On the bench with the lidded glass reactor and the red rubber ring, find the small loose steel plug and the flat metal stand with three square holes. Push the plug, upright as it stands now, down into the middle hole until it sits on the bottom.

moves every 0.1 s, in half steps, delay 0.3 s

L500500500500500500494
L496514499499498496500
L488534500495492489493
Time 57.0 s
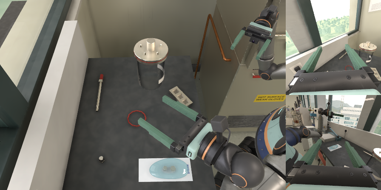C552 R586639402442507419419500558080e645702439 L503617329425507565566503575080e551683274

L479558503492488483500
L473578503491484477494
L469588502489482474500
L467590502487480472494
L467592504487480472500
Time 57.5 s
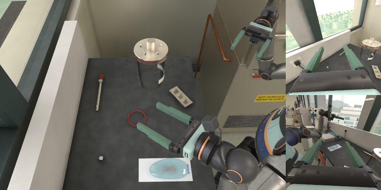C552 R586639402442507419419500558080e645702439 L499629329421519558559499581062e553686274

L469594502487480472494
L469594502487480472500
L472592500488480470493
L472590500487480472500
L474590501487480472494
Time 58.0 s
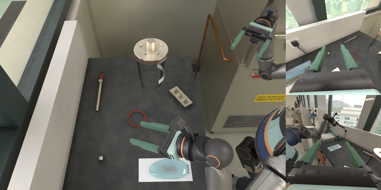C552 R586639402442507419419500558080e645702439 L491654330420546540543496590050e556687272

L474590501489480472500
L474592501487480472500
L475586503489482474500
L479574503491484477500e482448496
L480562501492488483500
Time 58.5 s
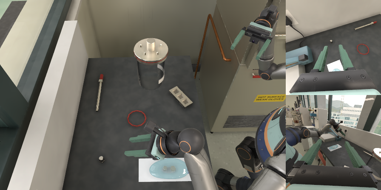C552 R586639402442507419419500558080e645702439 L483679330430569519523497597037e554681270

L479546503497494492500
L485530504
L494510503500500500500
hold
L500498500
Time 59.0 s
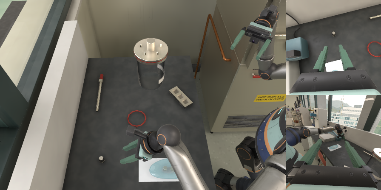C552 R586640402442507419419500558080e645702439 L478694330439578509514500599037e551673269

hold
hold
L487506504
L469514508
L450522510
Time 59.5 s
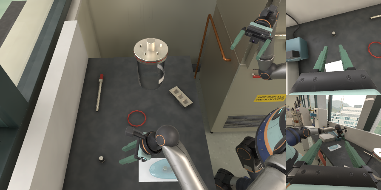C552 R586639402442507419419500558080e645702439 L478695331438578509514500599037e551672269

L438530512
L438534514
L446532513
L456526510
L465520508
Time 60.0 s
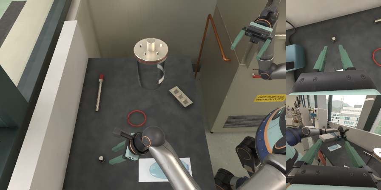C552 R586639402442507419419500558080e645702439 L465701333439579509514500599037e546676277

L477514505
hold
hold
L498502500
L490512501502502500500
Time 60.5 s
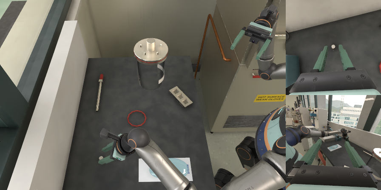C552 R586639402442507419419500558080e645702439 L457706335439579509514500599037e544680284

L484522502
L484524502
L488520500
L494512499
hold
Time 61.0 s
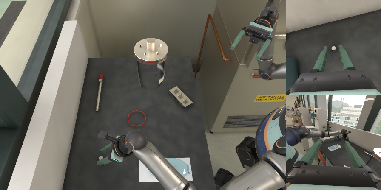C552 R586639402442507419419500558080e645702439 L454710335439579510515499599037e544681285

hold
L502500500500500500463
hold
L500498500
hold
hold
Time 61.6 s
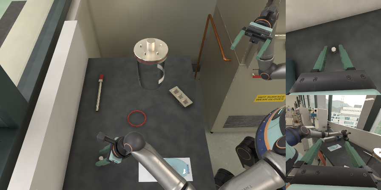C552 R586639402442507419419500558080e645702439 L453712335439578510515499599033e544682285

hold
hold
hold
L505482507
L516462514
L536454533500504500500
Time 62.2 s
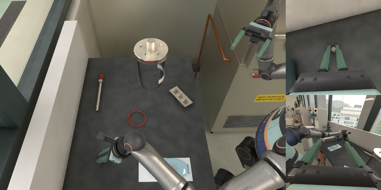C552 R586639402442507419419500558080e645702439 L453711335439578510515500599015e544682285

L556458552500510500500
L569470561498512500500
L576482566500512500500
L578490571500512498500
L576494570500514498500
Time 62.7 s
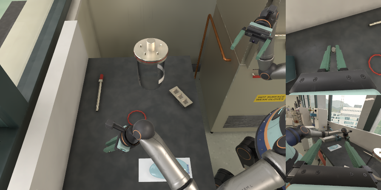C552 R586639402442507419419500558080e645702439 L465701345439578513521500598015e543680286

L577494572500514500500
L579496573500514500500
L578498571500512500500
L578500571500512500500
L578500571500514500500e492508547
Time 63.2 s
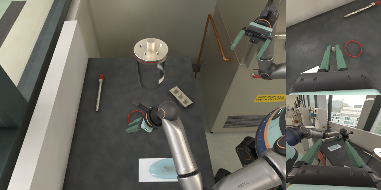C552 R586639402442507419419500558080e645702439 L486699365441578520532500595015e541684293

L578500571500514498500e486490543
L578500571500512498500e482478544
L576500568500512500500e482472546
L580502571500514500500e485476555
L578502571500514498500e488476561
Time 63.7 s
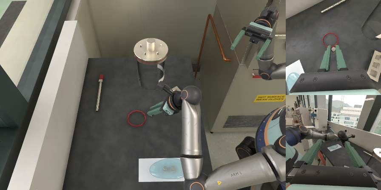C552 R586639402442507419419500558080e645702439 L507699384444578527543500590015e538684305

L580504571500514498500e488468561
L574504566500512500500e492466563
L569508561500510500500e496474560
L554514549500508500500e502480551
L538520535e504492535
